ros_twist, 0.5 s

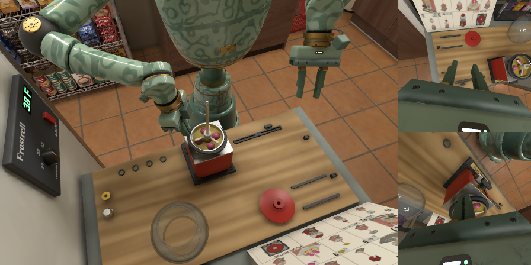R 385 -243 184, 14 21 -97, -85 53 0, 3. L 461 89 291, 52 -22 -83, -38 -92 1, 34. Base. Camera 787 -321 792, -53 16 -84, 34 94 -4

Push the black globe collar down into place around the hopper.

right_twist: {linear: {x: -0.002, y: -0.005, z: -0.017}, angular: {x: 0.00, y: 0.00, z: 0.00}}
right_gripper: {position: 0.006}
left_twist: {linear: {x: 0.000, y: 0.000, z: 0.000}, angular: {x: 0.00, y: 0.00, z: 0.00}}
left_gripper: {position: 0.034}
cmd_vel: {linear: {x: 0.000, y: 0.000}, angular: {z: 0.000}}
